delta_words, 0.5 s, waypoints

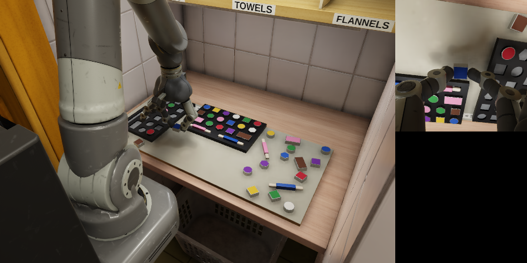R -91 570 756, 0 100 -1, -87 0 49, 22, tips 0 -25 176, 30 113 166, 0 21 178, -30 113 166. Camera 647, -3 63 78, 100 4 0

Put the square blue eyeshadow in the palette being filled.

R left 65 down 11 away 88 cw 4 close 15t500503499i500501500m500496498r500501500
